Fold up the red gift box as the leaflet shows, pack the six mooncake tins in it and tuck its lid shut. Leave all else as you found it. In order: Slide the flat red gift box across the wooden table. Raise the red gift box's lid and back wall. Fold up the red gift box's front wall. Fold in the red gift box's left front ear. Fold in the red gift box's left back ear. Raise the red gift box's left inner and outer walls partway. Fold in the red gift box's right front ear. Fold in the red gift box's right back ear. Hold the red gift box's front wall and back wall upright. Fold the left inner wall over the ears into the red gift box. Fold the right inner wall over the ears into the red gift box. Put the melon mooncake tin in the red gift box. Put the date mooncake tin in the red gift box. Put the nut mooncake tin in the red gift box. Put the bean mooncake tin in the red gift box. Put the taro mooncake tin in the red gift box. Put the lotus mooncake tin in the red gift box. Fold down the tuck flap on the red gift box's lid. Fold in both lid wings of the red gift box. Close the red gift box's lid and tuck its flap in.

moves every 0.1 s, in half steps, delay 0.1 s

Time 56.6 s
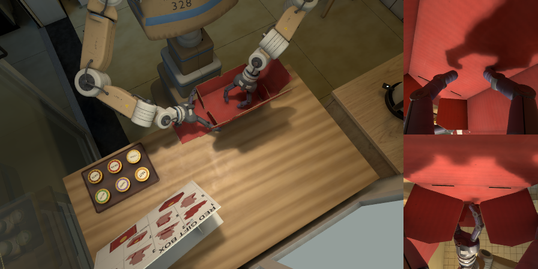C569 R508740371575553540454500589126t500398626i500604628e410688371 L534744380468591475588519457039t500528646i500472647e587673440

Rt500507505i500488509
Rt500507506i500488509
Rt500507505i500488508 Lt500507501
Rt500507505
R505500503t500507505i500492505
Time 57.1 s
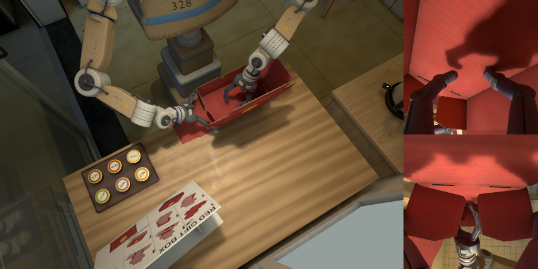C569 R508740371575553540454500589126t500403630i500596634e409688371 L534744380468591475588519457039t500528646i500472647e587673440

Rt500507505i500493504
Ri500493504
R503498504t500505504i500492505
Rt500505504i500492505
Rt500505504i500492505
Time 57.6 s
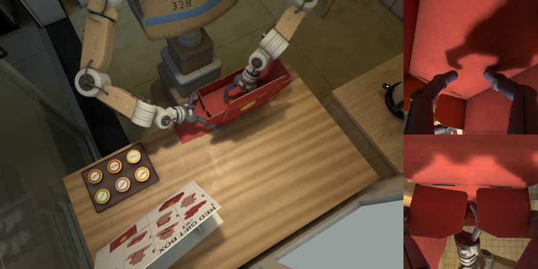C569 R508740371575553540454500589126t500408633i500593635e410688371 L533744380468591475588519456039t500528645i500472647e587673440

Rt500506504i500491505
Ri500491505 Lt500506503
Rt500508505i500486506
R503500504t500508505i500487506
hold
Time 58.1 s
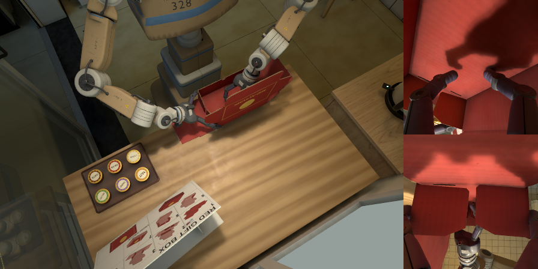C569 R508740371575553540454500589126t500411636i500589637e410688371 L534744380468591475588519457039t500528646i500472647e587673440

hold
Ri500489506
Ri500488506
hold
hold
Ri500487506 L497466505t500518501i500490500
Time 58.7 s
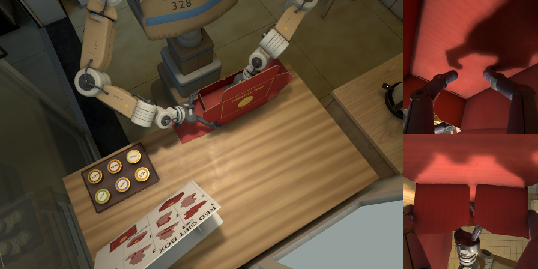C569 R508740371575553540454500589126t500414638i500588637e410688371 L534744380468591475588519457039t500527646i500472647e587673440

L495422505t500533499i500478500
Ri500488506 L497392505t500536497i500468500e510428490
L500390510501500504500t500532498i500462500e518412498
L523404530500494510500t500518500e548430527
Ri500488506 L545418548498486519500t500506501e580456559
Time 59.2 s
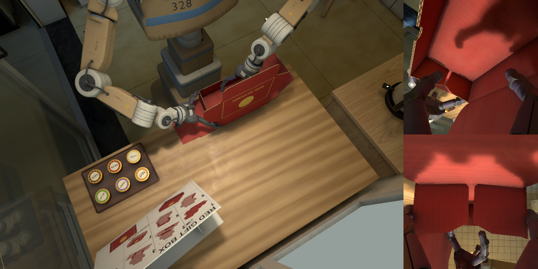C569 R509740371575553540454500589126t500413638i500586638e410688371 L533726380467591476588520457108t500567646i500442648e590660439

L560430563497482525500t500501500i500496499e595476583
L563436567499480527500
L566444570499478527500
L568458574500476529500
L569478578504474528500t500499500
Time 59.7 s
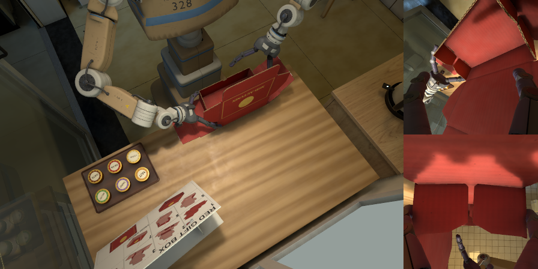C569 R508740371575553540454499589126t500412637i500586639e410688371 L547708395455583467588537471126t500574646i500427647e612654460

L572498581506472527500t500499500
L572516581508470527500
L570526582510470529500
L568530582510470529500
L566530580510470527500
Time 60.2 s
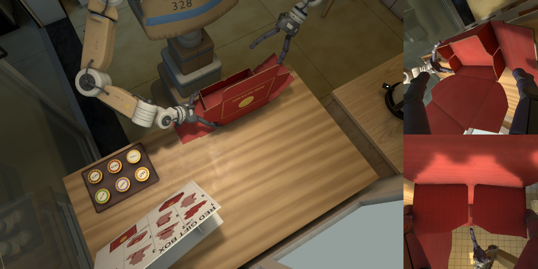C569 R509740371575553540454499589126t500412637i500586639e410688371 L565708415445572457581559496126t500573646i500427647e623660496

L565530578509470525500
L565532578509468525500
L562536575507470525500
L560544571507470525500
L550558555507474523500
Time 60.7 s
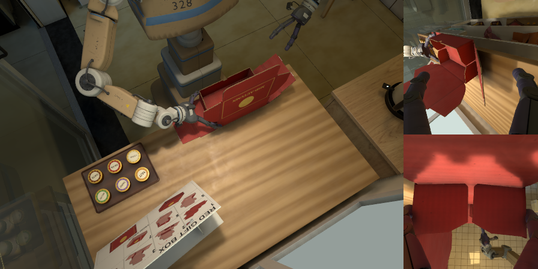C569 R509740371575553540454499589126t500412637i500585639e410688371 L583716435443563447562575522126t500573646i500427647e619656527

L536570537506478521500
L524580517506482517500
L514586507505484513500
L506584501504488511500
L504580499502488510500
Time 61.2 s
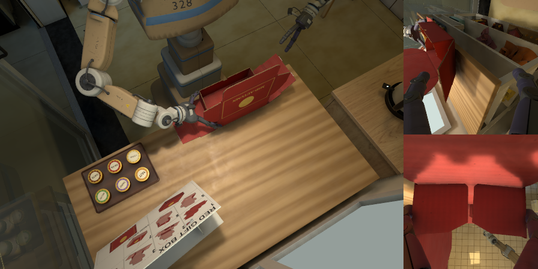C569 R509740371575553540454499589126t500412637i500585639e410688371 L592736443443555439542583536126t500573646i500427647e618659529

L502548500501492506500
L500516500
L498500500
hold
L496500499t500495500i500504500
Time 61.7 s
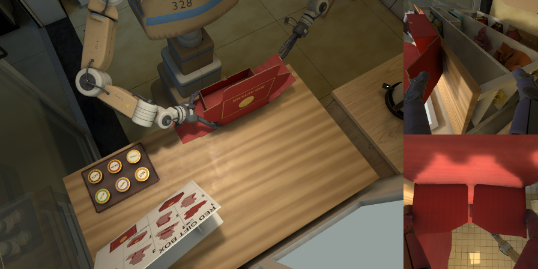C569 R509740371575553540454499589126t500412637i500585639e410688371 L593747443443553437535585539126t500573646i500427647e618665525

L491514488500498500500t500494500
L487528476498496500500i500504500
L479520468t500496500i500504499
L472496463t500497500i500504499
L466454462504508497500t500497500i500504500
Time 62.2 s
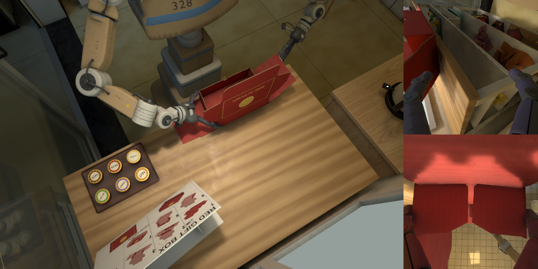C569 R509740371575553540454499589126t500412637i500585639e410688371 L591752438444552435534585539118t500567646i500432647e619670521

L462420465505514495500t500498500i500505500
L460412463506518491500t500497500i500505500
L458422456504516489500i500505500
L453434442496504482500t500497500i500505500e510492467
L451444432487494478500t500497500i500505500e508498468
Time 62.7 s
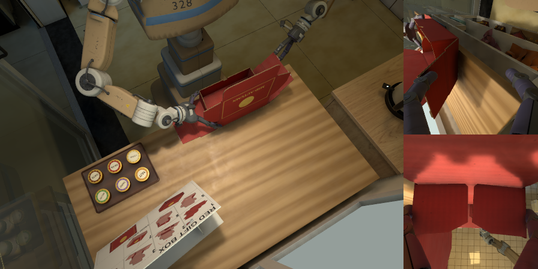C569 R509740371575553540454499589126t500412637i500585639e410688371 L580734426442558443545581538105t500562646i500441647e621666516

L448454425481494475500t500497500i500505500e507512454
L449464421481498477500t500497500i500505500e505524436
L456474423488498482500t500497500i500505500e503524426
L466484436495494487500t500497500i500505500e499518427
L469492451500494488500t500496500i500505500
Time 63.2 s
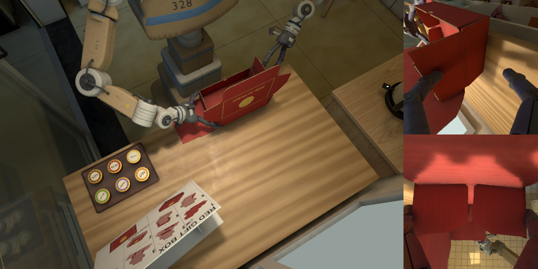C569 R509740371575553540454499589126t500412637i500585639e410688371 L569725408455560434558576530092t500558646i500449647e622669504

L466500464500494488500t500496500i500505500
L465506468499494486500t500496500i500505500
L465512470501492484500t500496500i500505500
L470518474504492481500t500495500i500505500
L472524475504494479500t500495500i500505501
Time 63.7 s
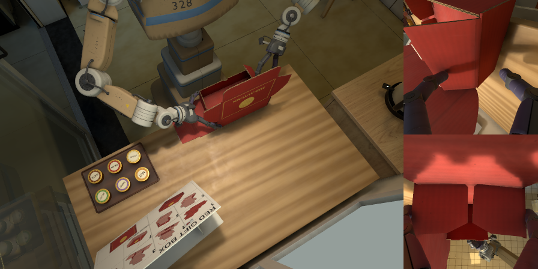C569 R509740371575553539454499589126t500412637i500585639e410688371 L561726396467565432565568533077t500551646i500458646e619674485

L477528478504494479500t500495500i500505501
L483530485505494476500t500496500i500505501
L488526492510496471500t500496500i500505500
L491520498514498469500t500496500i500505500
L494516499514500470500t500495500i500499500
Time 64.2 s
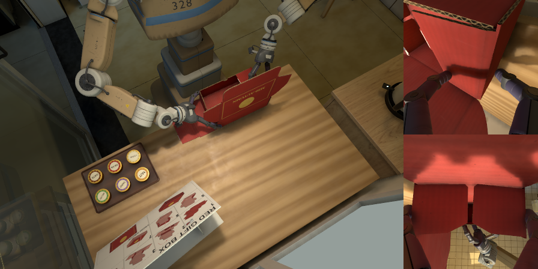C569 R509740371575553539454499589126t500412637i500585639e410688371 L557733392485574434577550539064t500545646i500464647e612675467

L496516501515500474500t500495500
L498516500514498477500t500495500i500498500e459478431
L498516500514498477500t500499500i500501500e453476432
L498514502514500477500t500495500i500510499e454472438
L498514502512500477500i500511499e453468442
